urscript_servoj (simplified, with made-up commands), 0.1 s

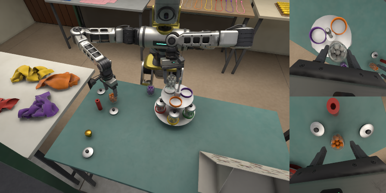R joints 112 73 -117 127 -88 81 -95, 339 -285 92, 0 0 -100, -52 -85 0, 76. L joints 125 27 -95 126 -77 89 -67, 336 74 239, 33 9 -94, 29 -96 0, 55. Torso joints 339. Base. Camera 967 53 832, -64 -13 -76, -18 98 -2
right: servoj([1.9611, 1.2671, -2.0499, 2.2214, -1.5420, 1.4154, -1.6655])
right: rq_move(78)
left: servoj([2.1823, 0.4768, -1.6656, 2.1996, -1.3382, 1.5489, -1.1659])
left: rq_move(128)
set_torso([0.339])
set_base([0.000, 0.000, 0.0000])

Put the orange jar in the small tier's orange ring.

right: servoj([1.9081, 1.2507, -2.0721, 2.2143, -1.5915, 1.3707, -1.6506])
left: servoj([2.1630, 0.4721, -1.6827, 2.2147, -1.3673, 1.5339, -1.1478])
left: rq_move(141)
